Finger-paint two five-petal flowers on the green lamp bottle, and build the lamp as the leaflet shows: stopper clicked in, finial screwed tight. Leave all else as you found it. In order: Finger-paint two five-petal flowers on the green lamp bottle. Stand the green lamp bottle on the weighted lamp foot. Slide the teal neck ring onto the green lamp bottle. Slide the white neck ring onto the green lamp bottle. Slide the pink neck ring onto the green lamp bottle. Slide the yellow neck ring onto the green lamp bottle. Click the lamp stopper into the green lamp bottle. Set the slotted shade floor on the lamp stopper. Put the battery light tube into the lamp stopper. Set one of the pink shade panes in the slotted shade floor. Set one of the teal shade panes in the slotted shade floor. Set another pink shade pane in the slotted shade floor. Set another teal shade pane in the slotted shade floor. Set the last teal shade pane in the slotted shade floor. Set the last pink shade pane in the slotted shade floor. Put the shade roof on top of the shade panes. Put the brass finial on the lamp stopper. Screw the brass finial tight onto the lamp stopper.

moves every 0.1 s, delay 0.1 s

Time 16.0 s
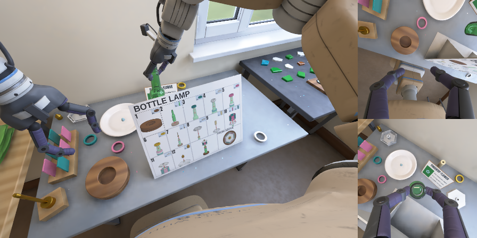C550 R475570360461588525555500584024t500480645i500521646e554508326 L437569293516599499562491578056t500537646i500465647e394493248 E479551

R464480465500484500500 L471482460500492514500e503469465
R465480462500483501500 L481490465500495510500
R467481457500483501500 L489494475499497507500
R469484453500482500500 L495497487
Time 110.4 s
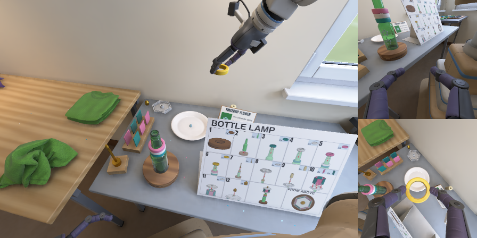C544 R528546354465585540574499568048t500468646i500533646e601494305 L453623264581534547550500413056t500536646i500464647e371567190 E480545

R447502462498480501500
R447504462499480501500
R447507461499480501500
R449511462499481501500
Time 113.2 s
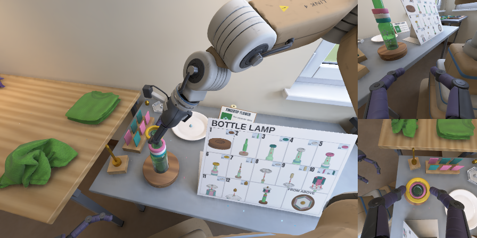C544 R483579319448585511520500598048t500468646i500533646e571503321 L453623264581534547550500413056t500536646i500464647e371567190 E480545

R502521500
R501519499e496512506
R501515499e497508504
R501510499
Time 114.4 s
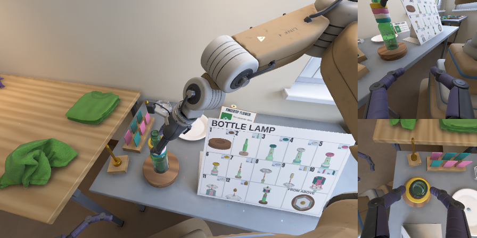C544 R484590318448585511520500598051t500467646i500535647e569510324 L453623264581534547550500413056t500536646i500464647e372567190 E480545

Rt500489500i500510500
Rt500489500i500510500
R501499499t500493500i500506500
Ri500501500
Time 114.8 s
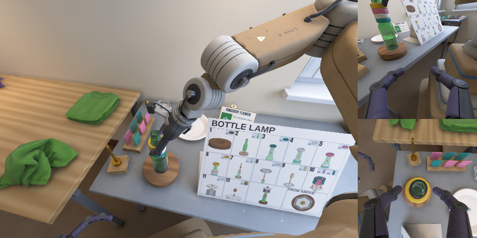C544 R484590318448585511520500598071t500456646i500544647e569510324 L453623264581534547550500413056t500536646i500464647e372567190 E480545

hold
hold
R505493499 L496498508500497501500
R508486498 L490498518499494501500
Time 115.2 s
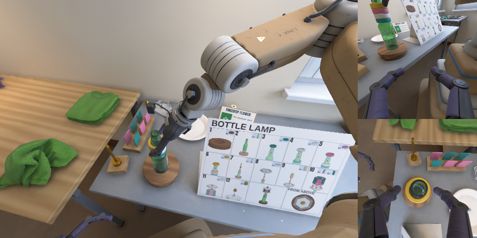C544 R484590318448585511520500598071t500456646i500543647e569510324 L453623264581534547550500414056t500536646i500464647e372567190 E480545

R511481497 L484498529498490502500
R513481497 L480498537497485503500
R511483498 L476498543497480503500
R508487498 L474497547496477504500
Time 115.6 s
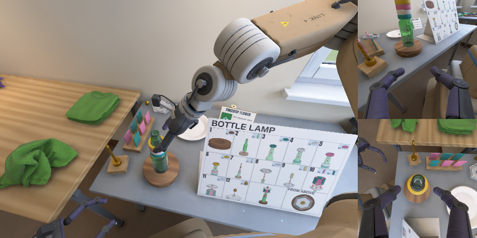C544 R489582317448585511520500598070t500456646i500543647e576505321 L443623281568539562568499427056t500536646i500464647e372569193 E480545

R504493499 L473498547496476504500
R502497499 L474497547497477504500
L479499543497482503500
L486501537498488503500
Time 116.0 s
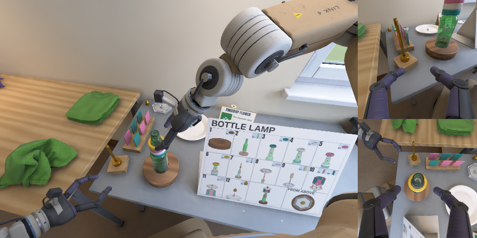C544 R489581317448585511520500598070t500456646i500543647e577504321 L433623299546545576586499449056t500536646i500464647e374574197 E480545

L495504528499494502500
L502505518
L504503508
hold
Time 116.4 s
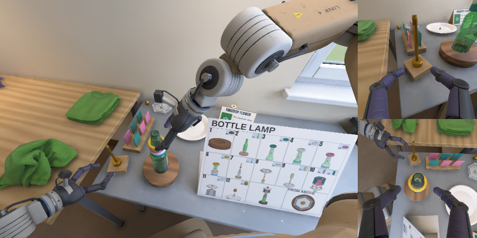C544 R489581317448585511520500598070t500456646i500543647e577504321 L431625310540547579589500455056t500536646i500464647e378581205 E480545

hold
hold
hold
hold
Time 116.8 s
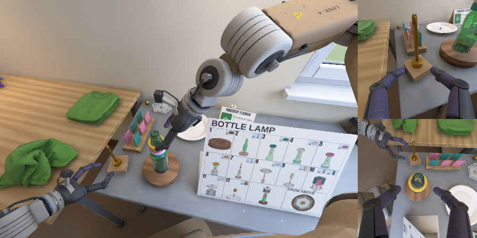C544 R489581317448585511520500598070t500456646i500543647e577504321 L431625310539547579589500455056t500536646i500464647e378581205 E480545

L499498499500499500500
hold
hold
hold
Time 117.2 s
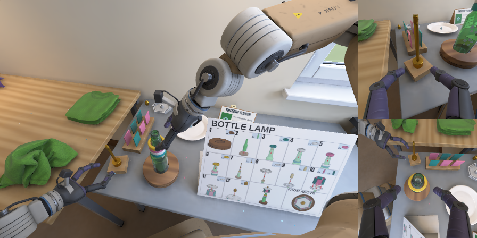C544 R489581317448585511520500598070t500456646i500543647e577504321 L430625310539547579590500456056t500536646i500464647e378581205 E480545

L505503507
L509508514
L511511518e510512520
L511510519
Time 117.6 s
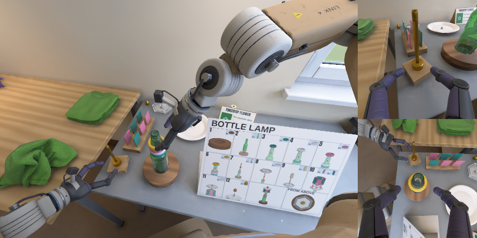C544 R489581317448585511520500598070t500456646i500543647e577504321 L432628314539547579590500456056t500536646i500464647e380584208 E480545

L510509517
L507507512
L504503506
hold
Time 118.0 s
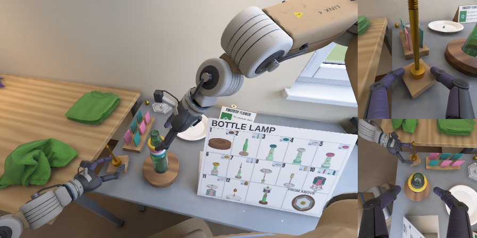C544 R489580317448585511520500598070t500456646i500543647e577504320 L436632321539547579590500456056t500536646i500464647e384588215 E480545

hold
Lt500495500i500505500
hold
Lt500495500i500505500
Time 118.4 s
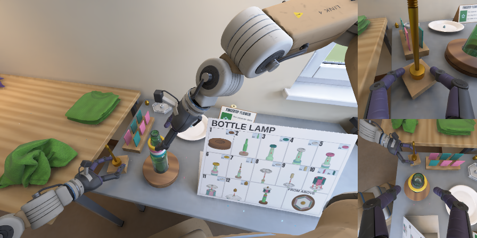C544 R489580317448585511520500598070t500456646i500543647e577504321 L436632321539547579590500456052t500534646i500466647e384588215 E480545

Lt500495500i500505500
Lt500495500i500505500
Lt500495500i500505500
Lt500495500i500505500
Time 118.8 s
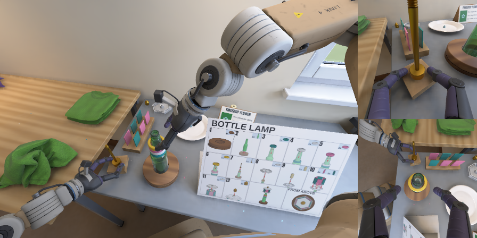C544 R489580317448585511520500598070t500456646i500543647e577504321 L436632321539547579590500456038t500527646i500473647e384588215 E480545

Lt500495500i500505500
Lt500495500i500505500
Lt500498500i500505500
Lt500494498i500509497
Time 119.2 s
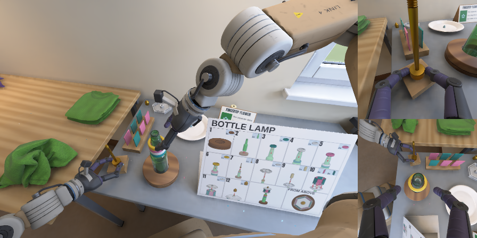C544 R489580317448585511520500598070t500456646i500543647e577504321 L436632321539547579590500456031t500523646i500476647e384588215 E480545

Lt500481492i500528488
Lt500469484i500543475
Lt500466482i500546471
Li500546471
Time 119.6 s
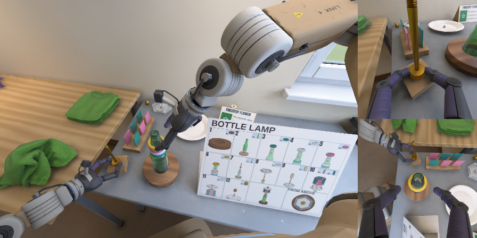C544 R489580317448585511520500598070t500456646i500543647e577504320 L436632321539547579590500456027t500521645i500478646e384588215 E480545

hold
hold
R507496501500496500500 L501488500
R514494503500492500500 L501476500500501500500
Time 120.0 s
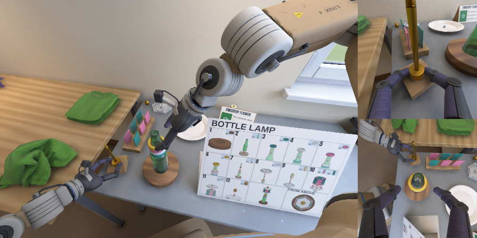C544 R490580317448585510519500598070t500456646i500543647e577504321 L436631321539547579590500456027t500521645i500478646e384588215 E480545

R520492506500488500500 L505469500500503500500
R523492506500486500500 L510464500500506500500
R519493505500488500500 L520459501500513500500
R513495503500493500500e514501496 L526453503500519500500
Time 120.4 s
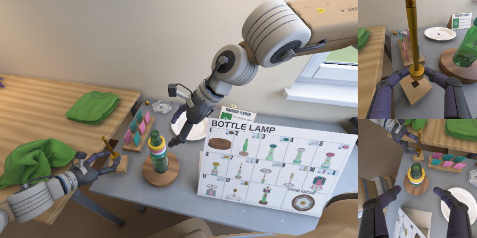C544 R498578319447585501502500600070t500456646i500543647e588507319 L439618321544547576587500450026t500521645i500478646e381584217 E480545

R507497501499496500500 L529449503500524500500
L531446502500528500500
R501499499500500500500 L530448502499529500500
L531445502499530500500
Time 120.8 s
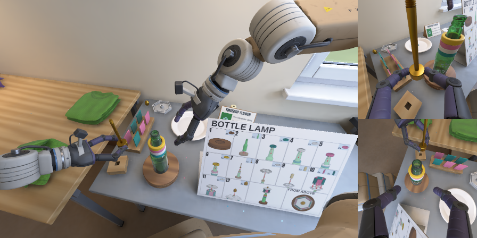C544 R500577320447585498496501600070t500456646i500543647e592507318 L454594322571547553559501419026t500521645i500478646e379571238 E480545

L531445502500529500500e515456554
L532445501500528500500
L534449498500525500500
R500499499 L537457495500521500500
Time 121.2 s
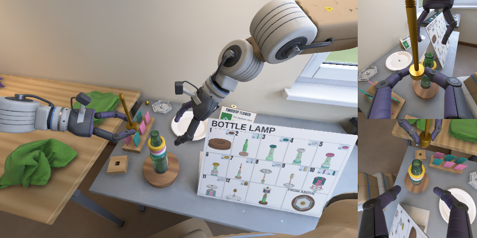C544 R500577320447585498497500600070t500456646i500543647e592507318 L468572322586547521523500403026t500521645i500478646e387552258 E480545

L536475492500515500500
L530495490500510500500
L519508491
L508513495500502500500
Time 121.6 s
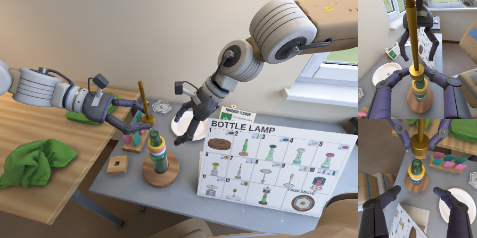C544 R500577320447585498497500600070t500456646i500543647e592507318 L480568319588547506507500400026t500521645i500478646e395548266 E480545

L502509497
hold
hold
hold
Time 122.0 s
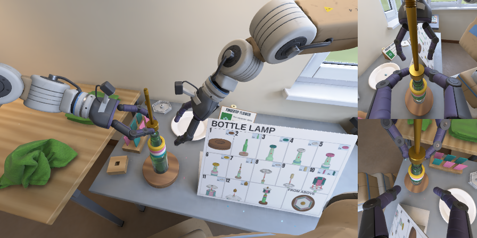C544 R500577320447585498497500600070t500456646i500543647e592507318 L481571318588547505506500400026t500521645i500478646e395549266 E480545

L499499499
hold
R499499499
hold
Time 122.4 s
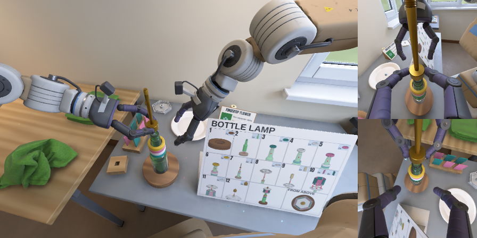C544 R500577320447585498497500600070t500456646i500543647e592507318 L481571318588547506506500400026t500521645i500478646e395549266 E480545

hold
hold
L501502498
L501507497501500499500
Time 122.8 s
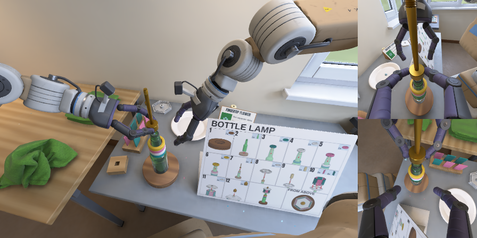C544 R500577320447585498497500600070t500456646i500543647e592507318 L481571318588547506506500400026t500521645i500478646e395549266 E480545

L501509497
L500509498
L500507499
L500507499
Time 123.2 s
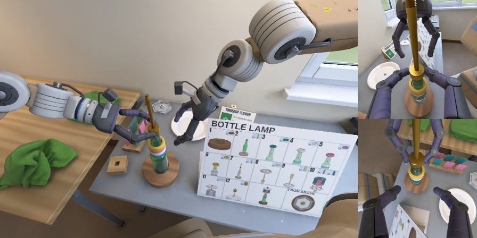C544 R500577320447585498497500600070t500456646i500543647e592507318 L481576318588547506506501400026t500521645i500478646e395553265 E480545

L500505498
L500504498
L499505499
L499506499t500469484i500547470
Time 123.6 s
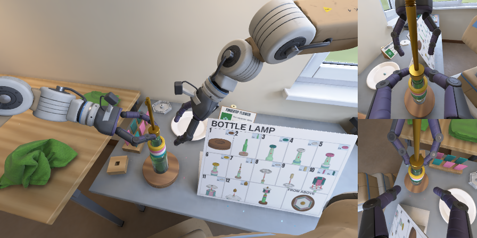C544 R500577320447585498497500600070t500456646i500543647e592507318 L481577318589546506506501400026t500520645i500478646e395554265 E480545

hold
hold
L500502498
L500499498
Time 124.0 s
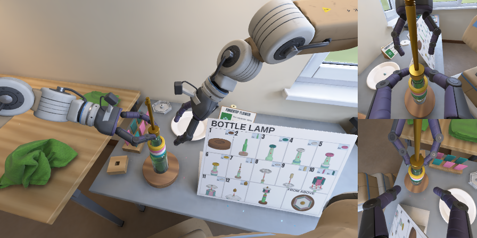C544 R500577320447585498497500600070t500456646i500543647e591508318 L481577318589546506506501400026t500521645i500478646e395554266 E480545

L500496498
L500494498
L500494498
hold
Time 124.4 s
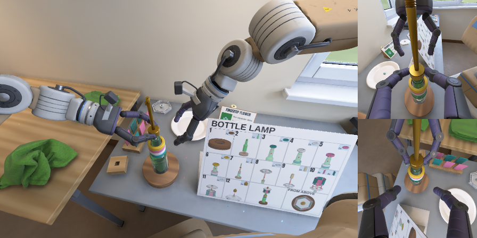C544 R500577320447585498497501600070t500456646i500543647e592507318 L481576318588547506506501400026t500521645i500478646e395553265 E480545

hold
hold
hold
L500499499
